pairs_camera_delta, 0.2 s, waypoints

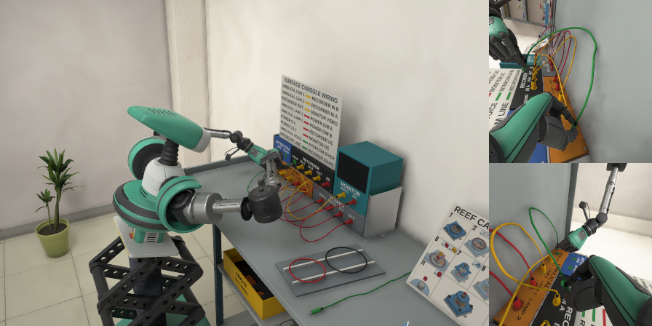R 173 15 1816, 71 24 66, -57 -35 75, 0, tips 13 37 124, 16 59 126, 7 45 64, -10 42 58, -22 41 52. L 118 28 2047, 61 52 60, -47 -38 80, 0, tips 13 -36 124, 16 -58 125, 7 -44 65, -10 -42 59, -22 -40 53. Base. Camera 948, 0 -90 -43

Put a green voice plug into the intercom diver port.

R: position x=+0 y=+0 z=+0 thumb thumb_x=+2 thumb_y=+7 thumb_z=-2 index index_x=+1 index_y=-6 index_z=-2 middle middle_x=+0 middle_y=+0 middle_z=+0 ring ring_x=+0 ring_y=+1 ring_z=-1 little little_x=+0 little_y=+0 little_z=-1 | L: position x=+2 y=-1 z=+2 rotation rx=+0.0 ry=-0.9 rz=-0.4 thumb thumb_x=+1 thumb_y=-5 thumb_z=-2 index index_x=+1 index_y=+5 index_z=-2 middle middle_x=+0 middle_y=+0 middle_z=-1 ring ring_x=+0 ring_y=+0 ring_z=-1 little little_x=+0 little_y=+0 little_z=+0 | base forward=+0 left=+0 turn_left=+0.0
